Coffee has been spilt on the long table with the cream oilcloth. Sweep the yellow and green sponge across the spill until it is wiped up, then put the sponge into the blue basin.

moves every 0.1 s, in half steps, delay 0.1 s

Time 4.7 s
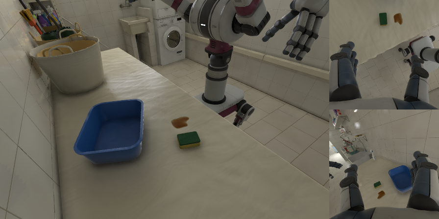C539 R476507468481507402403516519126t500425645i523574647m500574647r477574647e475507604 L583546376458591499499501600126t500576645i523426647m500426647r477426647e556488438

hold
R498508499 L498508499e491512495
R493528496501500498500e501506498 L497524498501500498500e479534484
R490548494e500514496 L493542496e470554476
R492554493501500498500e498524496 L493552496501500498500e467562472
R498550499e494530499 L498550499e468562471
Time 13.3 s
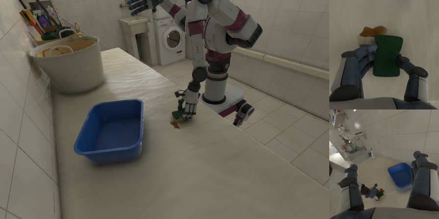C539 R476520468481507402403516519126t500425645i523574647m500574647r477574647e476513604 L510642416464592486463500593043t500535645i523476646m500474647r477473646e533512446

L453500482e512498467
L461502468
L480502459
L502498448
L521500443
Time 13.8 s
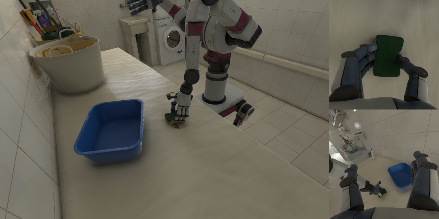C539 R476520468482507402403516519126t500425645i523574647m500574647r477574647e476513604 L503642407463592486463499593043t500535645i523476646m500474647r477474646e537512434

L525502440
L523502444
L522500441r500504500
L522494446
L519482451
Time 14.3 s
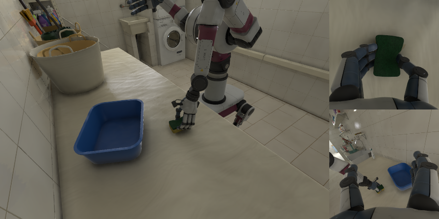C539 R476520468482507402403516519126t500425645i523574647m500574647r477574647e476513604 L509642392463592486463499593043t500535645i523476646m500474647r477474647e548513418

L514466464i500503500r500504499
L509456475t500493499
L506460485
Lm500504499r500504499
hold
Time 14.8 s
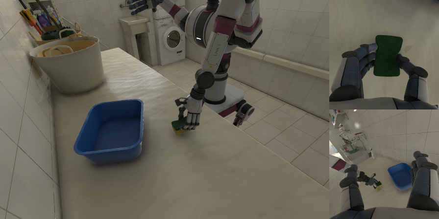C539 R476520468482507402403516519126t500425645i523574647m500574647r477574647e476513604 L511634386463592486463499593043t500535645i523476647m500474647r477474647e562508412

L499500502t500494499
hold
L500494500t500495499
L496476500
L488452500i500502499
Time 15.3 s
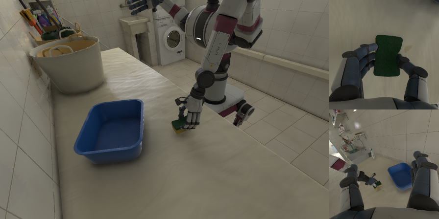C539 R476520468481507402403516519126t500425645i523574647m500574647r477574647e476513604 L511632386463592486463500593043t500535645i523476647m500475646r477474647e563507411

L468428503
L447416504499498502500t500494499e553480491
L425418506e531488495
L414426506499498502500t500493499e503498499
L405440508499496502500e476506505
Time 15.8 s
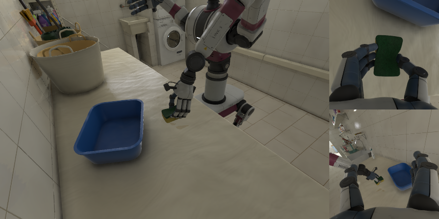C539 R476520468481507402403516519126t500425645i523574647m500574647r477574647e476513604 L496612388463592485462500593043t500535645i523477646m500475646r477474647e573503410

L398450509
L393460510500498504500
L389470508500498504500
L387482509498496503500
L386496511498496503500t500494499
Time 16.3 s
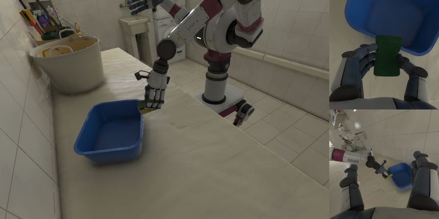C539 R476520468481507402403516520126t500425645i523574647m500574647r477574647e476513604 L468603390462591483459500591043t500535645i523477646m500475646r477474647e557509414

L388512510497496505500
L391526509e417570520
L397546508497498505500e421584517
L406566507
L424582505498498503500
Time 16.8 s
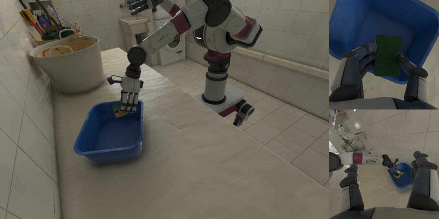C539 R476520468481507402403516520126t500425645i523574647m500574647r477574647e476513604 L441611392460590481457500590043t500535645i523477646m500475646r477474647e536529419

L441592503
L458594501
L472590500
L485574498
L493560501
